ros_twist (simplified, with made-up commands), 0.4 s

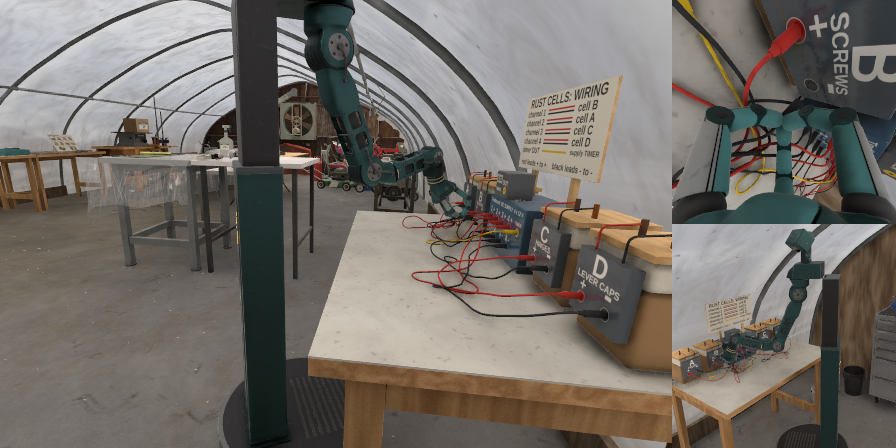R 583 8 67, 47 -53 -71, -8 -82 56, 1, tips 0 -11 137, 6 3 134, -8 5 138. Base. Camera -205 -926 327, 31 92 -25, 95 -32 2

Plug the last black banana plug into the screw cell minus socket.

twist: {linear: {x: 0.002, y: -0.002, z: -0.001}, angular: {x: 0.00, y: 0.00, z: 0.00}}
gripper: {position: 0.000}
thumb: {thumb_x: 0.000, thumb_y: -0.002, thumb_z: 0.002}
index: {index_x: 0.002, index_y: 0.002, index_z: 0.005}
middle: {middle_x: -0.003, middle_y: 0.003, middle_z: 0.005}
cmd_vel: {linear: {x: 0.000, y: 0.000}, angular: {z: 0.000}}
